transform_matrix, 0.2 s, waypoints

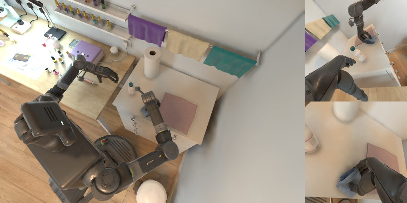R 470 -33 354, -36 0 -93, 93 0 -36, 37, tips 15 21 125, 21 73 125, 4 73 125, -13 73 122, -28 75 109. L 392 280 431, 11 -14 -98, -63 75 -18, 96, tips 15 12 123, 21 -106 124, 4 -106 125, -13 -107 122, -28 -104 102. Base. Camera 148 -302 1397, 33 25 -91, 69 -73 5
right matrix: 0.002 0.931 -0.364 0.470 1.000 -0.002 0.000 -0.033 -0.001 -0.364 -0.931 0.354; gripper: 0.037; thumb: 0.015 0.021 0.125; index: 0.021 0.073 0.125; middle: 0.004 0.073 0.125; ring: -0.013 0.073 0.122; little: -0.028 0.075 0.109
left matrix: -0.765 -0.634 0.112 0.392 -0.644 0.753 -0.137 0.280 0.003 -0.177 -0.984 0.431; gripper: 0.096; thumb: 0.015 0.012 0.123; index: 0.021 -0.106 0.124; middle: 0.004 -0.106 0.125; ring: -0.013 -0.107 0.122; little: -0.028 -0.104 0.102
base: 0.000 0.000 0.000

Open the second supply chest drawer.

right matrix: 0.002 0.962 -0.272 0.474 1.000 -0.001 0.002 -0.033 0.002 -0.272 -0.962 0.353; gripper: 0.041; thumb: 0.015 0.018 0.125; index: 0.021 0.076 0.125; middle: 0.004 0.075 0.125; ring: -0.013 0.075 0.122; little: -0.028 0.077 0.109
left matrix: -0.757 -0.643 0.114 0.391 -0.653 0.745 -0.134 0.279 0.001 -0.176 -0.984 0.431
